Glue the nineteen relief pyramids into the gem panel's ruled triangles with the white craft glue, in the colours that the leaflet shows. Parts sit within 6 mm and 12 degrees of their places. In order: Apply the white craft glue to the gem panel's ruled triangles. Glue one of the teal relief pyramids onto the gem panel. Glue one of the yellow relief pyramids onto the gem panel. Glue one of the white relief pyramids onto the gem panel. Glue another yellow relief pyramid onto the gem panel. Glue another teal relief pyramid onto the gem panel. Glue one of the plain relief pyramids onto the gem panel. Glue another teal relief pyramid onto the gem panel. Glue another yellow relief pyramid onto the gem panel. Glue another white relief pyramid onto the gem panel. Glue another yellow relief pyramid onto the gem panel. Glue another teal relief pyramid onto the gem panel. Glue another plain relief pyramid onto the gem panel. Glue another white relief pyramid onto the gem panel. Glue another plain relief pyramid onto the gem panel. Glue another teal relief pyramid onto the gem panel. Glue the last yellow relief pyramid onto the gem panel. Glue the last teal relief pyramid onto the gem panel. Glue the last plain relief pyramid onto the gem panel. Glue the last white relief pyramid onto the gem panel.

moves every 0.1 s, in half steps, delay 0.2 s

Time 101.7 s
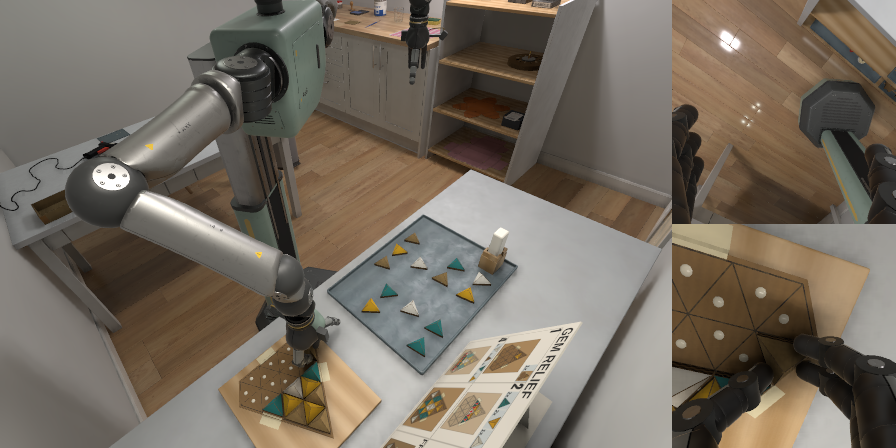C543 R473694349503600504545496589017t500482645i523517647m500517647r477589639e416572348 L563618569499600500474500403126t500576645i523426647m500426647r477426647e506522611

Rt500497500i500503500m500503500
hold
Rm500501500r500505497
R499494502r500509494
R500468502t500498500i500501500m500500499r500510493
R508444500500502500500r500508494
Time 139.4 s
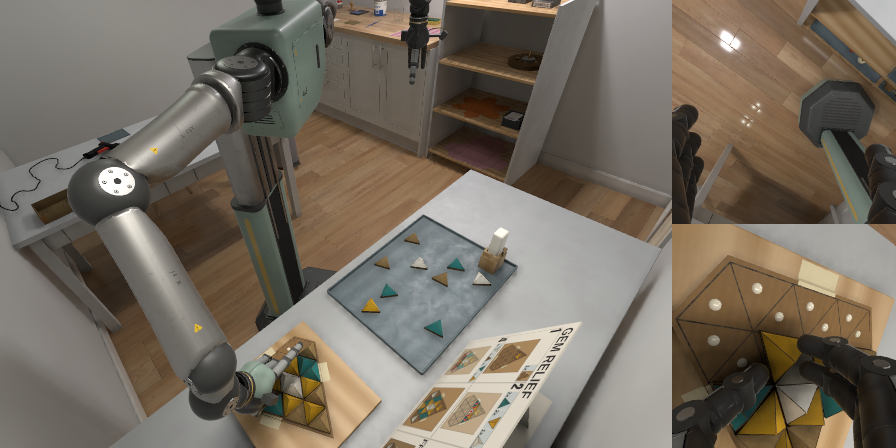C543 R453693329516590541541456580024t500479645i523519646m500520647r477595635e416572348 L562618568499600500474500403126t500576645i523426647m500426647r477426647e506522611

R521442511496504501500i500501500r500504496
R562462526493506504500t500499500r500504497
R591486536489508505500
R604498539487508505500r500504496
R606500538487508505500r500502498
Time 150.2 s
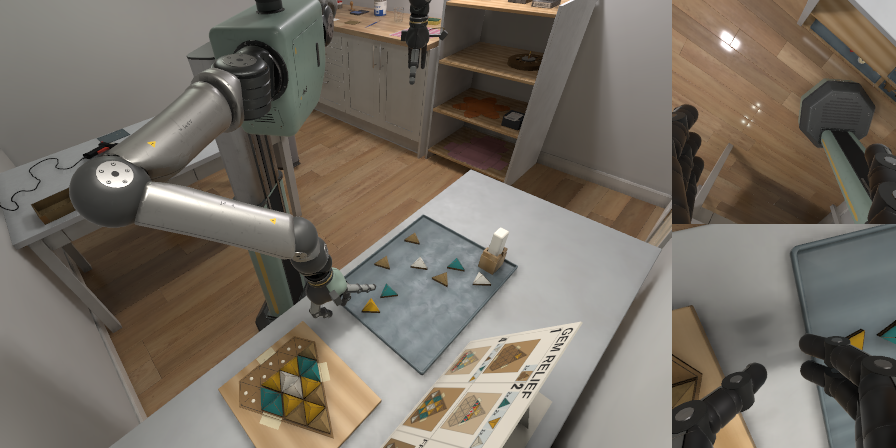C543 R490685374514598512581482556026t500477645i523521647m500521647r477600631e421571346 L563618569499600500474500403126t500576645i523426647m500426647r477426647e506522611

R564500585492476508500e663520500
R564500585491476506500e669512517
R565502583491476506500
R563506584493478506500
R561508584493482504500
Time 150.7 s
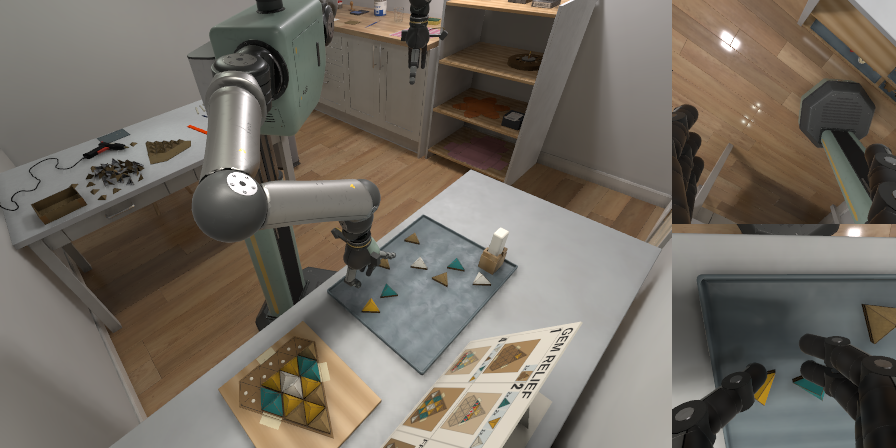C543 R508686397505600506566493575026t500477645i523521647m500521647r477600631e464577344 L563618569499600500474500403126t500576645i523426647m500426647r477426647e506522611

R553508574495486503500
R543506558496490501500
R524502531
R504500509
hold
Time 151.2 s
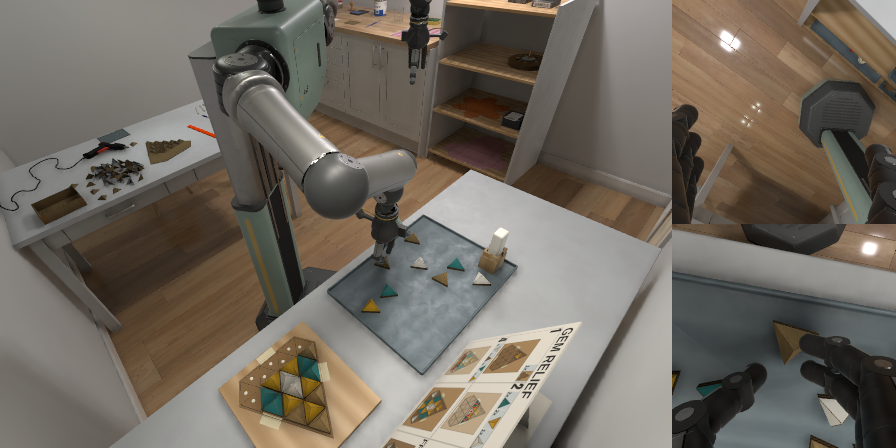C543 R524688417500600500554500584026t500477645i523521647m500521647r477600631e497582358 L563618569499600500474500403126t500576645i523426647m500426647r477426647e506522611

hold
hold
hold
R500500498
R499500496
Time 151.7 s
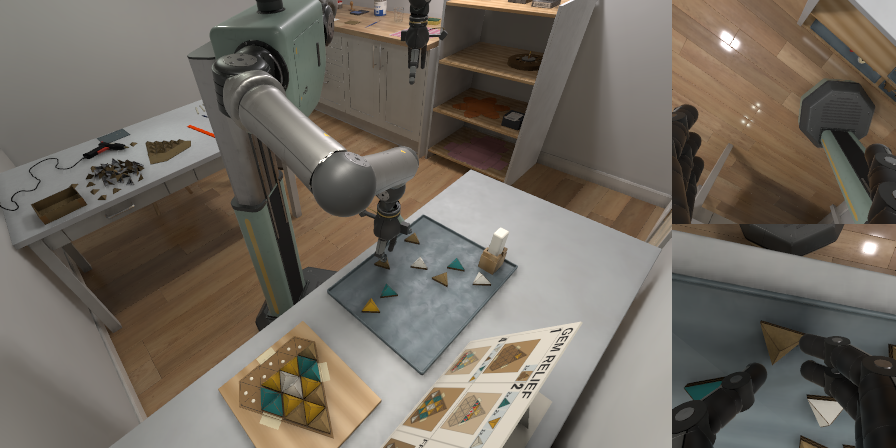C543 R525688418501600500554500584026t500477645i523521647m500521647r477600631e498582359 L562618569499600500474500403126t500576645i523426647m500426647r477426647e506522611

hold
hold
hold
hold
R498518499500500502500
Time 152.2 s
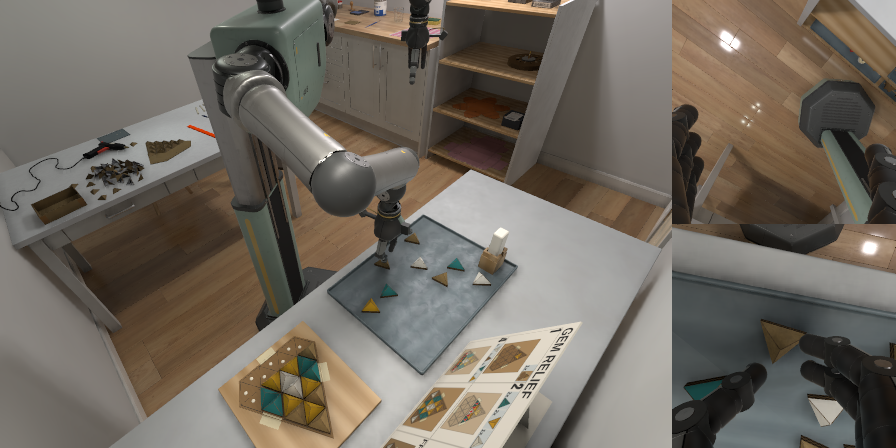C543 R525688418501600500554500584026t500477645i523521647m500521647r477600631e498582359 L563618569499600500474500403126t500576645i523426647m500426647r477426647e506522611

R496534499e506514507
R496538501
R498530500
R496518499
R498504499
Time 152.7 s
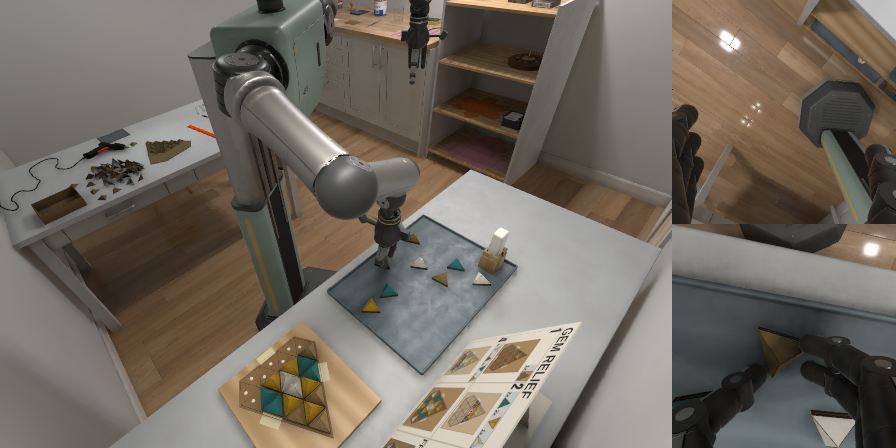C543 R525695418499600500554500584026t500477645i523521647m500521647r477600631e499585360 L563618569499600500474500403126t500576645i523426647m500426647r477426647e506522611

hold
Rt500502500i500498500m500498500r500502498
Rt500506500i500495500m500495500
Ri500495500m500495500
Rt500506500i500495500m500495500
Rt500503499i500498499m500498499
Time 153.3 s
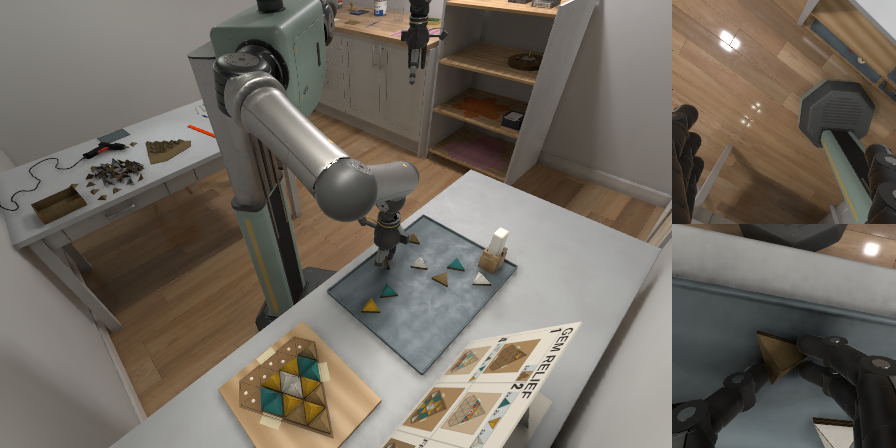C543 R525697418500600500554500584021t500480645i523518647m500518647r477600632e499586360 L563618569499600500474500403126t500576645i523426647m500426647r477426647e506522611

Rt500505497i500496498m500497498r500501499
R498494499r500498501
R496468499t500507498i500494499m500494499r500497502
R490442492502500500500r500498502
R471444464504498499500t500506499r500499500
